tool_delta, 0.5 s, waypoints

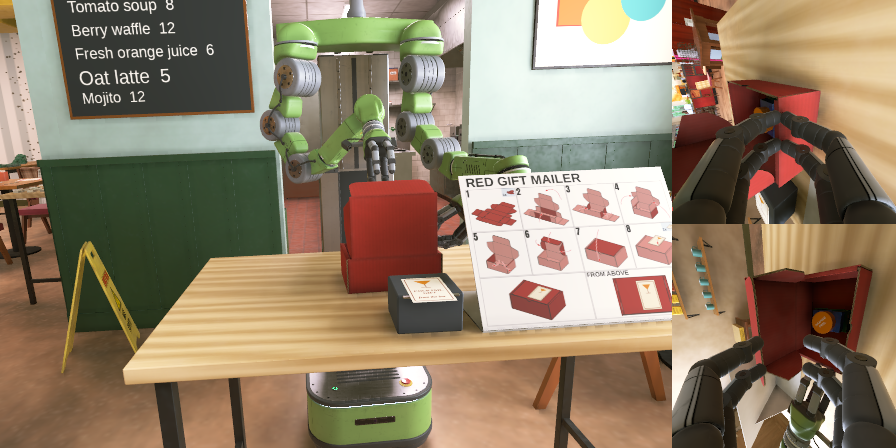R 111 124 1061, 6 66 -75, -5 75 66, 43, tips 18 -30 146, 18 30 146, -18 30 147, -18 -30 147. L 236 283 1042, -77 63 -8, 63 78 4, 0, tips 18 3 146, 18 -10 148, -18 -10 148, -18 4 145. Base. Camera 368, -1 22 98, 100 4 0

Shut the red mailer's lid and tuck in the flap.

R498427515440500499502t500499500i500501500m500501500r500499500 L503506509498502499500t500498499i500510496m500513496r500499500 B501500500
